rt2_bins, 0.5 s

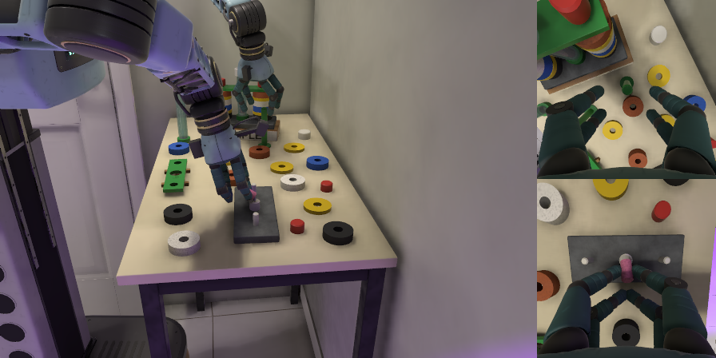R 405 -95 51, 26 2 -96, 7 -100 0, 9, tips 19 -12 130, 19 13 130, -19 5 128, -19 -6 127. L 440 254 120, 11 23 -97, 89 -45 0, 58, tips 19 37 131, 19 -37 131, -19 -37 131, -19 37 131. Base. Camera 467 -796 424, -1 90 -44, 100 1 0

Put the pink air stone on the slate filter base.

0 131 127 140 128 126 133 195 128 108 133 128 155 138 128 150 135 128 106 135 128 127 108 128 128 128 220 128 109 128 128 147 128 128 147 128 128 109 128 128 128 128
